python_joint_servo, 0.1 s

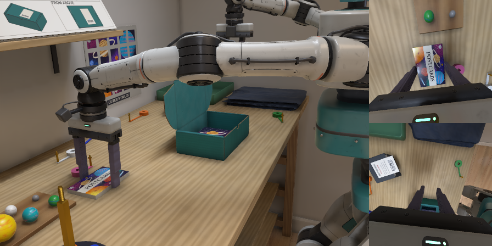R joints 112 50 -94 95 -75 101 -42, 467 -269 1003, 0 0 -100, -100 3 0, 40. L joints 94 32 -113 44 -72 76 -80, 625 359 816, 3 0 -100, 100 1 3, 90. Torso joints 294. Base. Camera 65 983 1216, 42 -85 -31, -90 -43 -4
right.servo_j([1.950, 0.878, -1.636, 1.661, -1.308, 1.770, -0.739])
right.gripper.move(0.040)
left.servo_j([1.642, 0.558, -1.976, 0.771, -1.264, 1.329, -1.396])
left.gripper.move(0.090)
torso.move(0.294)
base.move(0.000, 0.000, 0.000)

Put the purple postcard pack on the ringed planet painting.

right.servo_j([1.950, 0.878, -1.636, 1.661, -1.307, 1.769, -0.721])
left.servo_j([1.648, 0.559, -1.975, 0.774, -1.265, 1.334, -1.394])
left.gripper.move(0.084)
